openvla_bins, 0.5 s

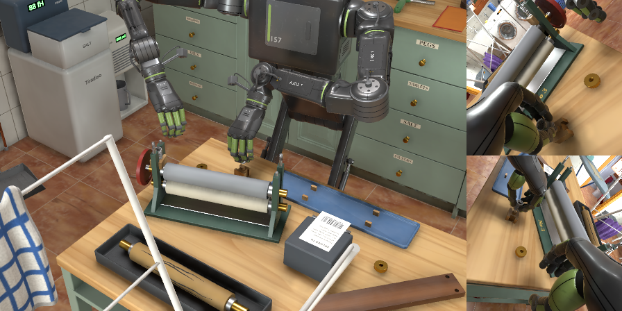R -167 -80 1626, 0 81 59, 55 49 -67, 42, tips 15 18 124, 21 75 125, 4 75 125, -12 76 122, -28 78 109. L 23 -2 1594, 6 85 52, 61 -44 65, 10, tips 15 -35 124, 22 -58 125, 4 -62 125, -13 -56 122, -28 -58 109. Base. Camera 1011, 0 -81 -59

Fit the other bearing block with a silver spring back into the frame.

128 128 128 128 128 128 111 128 128 128 128 128 128 128 128 128 128 128 128 128 128 128 128 136 133 129 127 129 0 128 128 128 128 128 128 128 128 128 128 128 128 128 128 128 128 128 128
